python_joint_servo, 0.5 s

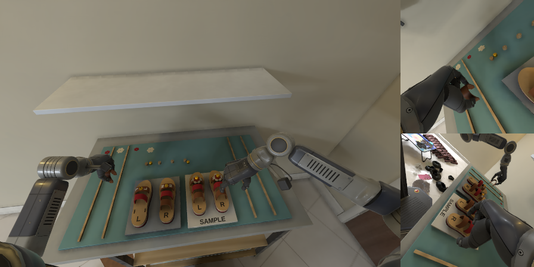R joints 51 71 -90 99 101 -71 -57, 399 -100 139, 0 0 -100, -17 99 0, 43, tips 15 7 125, 15 87 125, 7 43 74, -10 40 66, -22 39 59. L joints 88 42 -74 100 41 -71 1, 464 405 96, 0 1 -100, -100 -7 0, 21, tips 15 -21 124, 15 -70 125, 6 -44 63, -10 -41 57, -22 -41 52. Torso joints 603. Base. Camera 116 5 670, 73 4 -68, 5 -100 0
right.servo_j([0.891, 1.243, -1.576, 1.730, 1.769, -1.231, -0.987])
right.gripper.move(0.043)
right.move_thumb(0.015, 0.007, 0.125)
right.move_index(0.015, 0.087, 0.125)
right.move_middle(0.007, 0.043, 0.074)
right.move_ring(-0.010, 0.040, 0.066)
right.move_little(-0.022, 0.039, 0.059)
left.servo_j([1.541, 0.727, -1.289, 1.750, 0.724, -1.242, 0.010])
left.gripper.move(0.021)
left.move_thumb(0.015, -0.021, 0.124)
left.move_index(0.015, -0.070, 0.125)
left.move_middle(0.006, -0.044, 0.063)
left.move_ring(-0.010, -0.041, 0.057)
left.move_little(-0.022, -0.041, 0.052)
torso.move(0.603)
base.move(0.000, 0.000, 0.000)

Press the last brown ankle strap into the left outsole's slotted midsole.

right.move_little(-0.021, 0.039, 0.059)
left.servo_j([1.626, 0.766, -1.314, 1.840, 1.012, -1.324, -0.333])
left.gripper.move(0.006)
left.move_thumb(0.016, -0.040, 0.119)
left.move_index(0.017, -0.053, 0.121)
left.move_middle(0.006, -0.045, 0.063)
left.move_ring(-0.011, -0.042, 0.056)
left.move_little(-0.022, -0.042, 0.051)
